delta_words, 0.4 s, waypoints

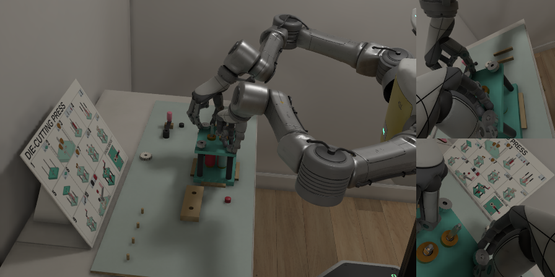R 38 817 1460, 1 100 1, -96 1 -29, 25, tips 15 30 135, 25 72 136, 7 72 135, -11 45 63. L 111 818 1333, 1 100 -1, 38 -1 -92, 25, tips 15 -31 134, 26 -73 136, 6 -71 135, -11 -45 64. Base. Camera 958, 3 51 86, 100 -5 0

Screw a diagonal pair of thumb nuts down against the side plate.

R left 2 down 1 away 1 tipnear 1 ccw 47 open 5t500497500i500502500m500502500r500499503 L away 2 ccw 48 tipleft 1 open 5t500502500i500498500m500498500r500501503 B500500500
